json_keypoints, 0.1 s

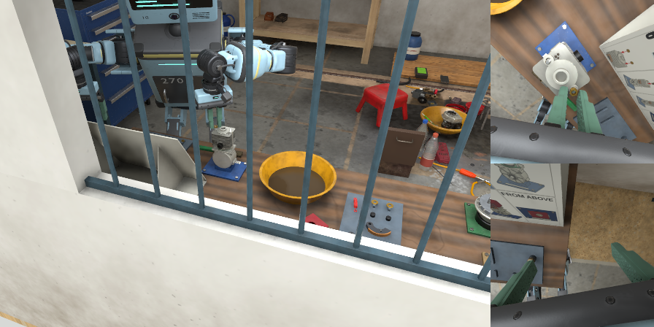R 495 -284 167, -1 -1 -100, 0 -100 1, 110. L 570 163 178, 0 -1 -100, 32 -95 1, 15. Base. Camera 1686 266 846, -80 0 -60, 0 100 -1
{"right": {"points": [497.0, -283.4, 287.2, 495.3, -219.0, 166.8, 495.4, -349.0, 167.5]}, "left": {"points": [569.3, 163.6, 297.8, 575.4, 146.4, 177.9, 564.2, 179.6, 177.7]}, "base": [0.0, 0.0, 0.000]}

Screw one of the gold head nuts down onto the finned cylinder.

{"right": {"points": [497.0, -283.5, 287.1, 495.3, -219.1, 166.7, 495.4, -349.1, 167.4]}, "left": {"points": [570.6, 160.0, 297.8, 584.3, 147.8, 177.9, 558.5, 171.6, 177.7]}}
